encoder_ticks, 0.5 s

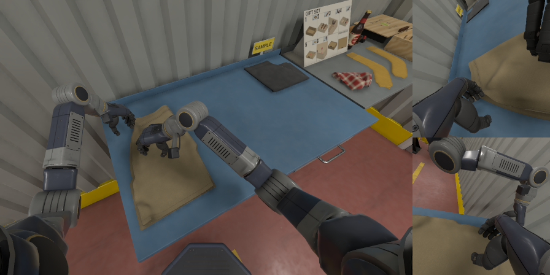R joints -10 44 -41 77 52 -70 -31, 440 183 922, 2 16 -99, 11 98 16, 44, tips 15 17 125, 21 76 125, 4 76 125, -12 77 121, -28 79 109. L joints 43 47 -37 71 44 -86 -41, 571 334 896, -8 15 -99, -80 58 15, 44, tips 15 -17 124, 21 -76 126, 4 -76 125, -12 -77 121, -28 -79 109. Torso joints 594. Base. Head 0 53. Camera 108 2 1447, 60 0 -80, 0 -100 0
1933,2550,1584,2923,2639,1249,1701,44,15,17,125,21,76,125,4,76,125,-12,77,121,-28,79,109,2535,2588,1632,2861,2545,1071,1583,44,15,-17,124,21,-76,126,4,-76,125,-12,-77,121,-28,-79,109,594,0,0,2048,2049,2647

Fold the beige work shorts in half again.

1979,2588,1599,2862,2619,1263,1696,44,15,17,124,21,77,125,4,76,125,-12,77,121,-28,79,109,2500,2580,1655,2853,2487,1151,1718,44,15,-17,124,21,-76,125,4,-76,125,-12,-77,121,-28,-79,109,594,0,0,2048,2049,2646
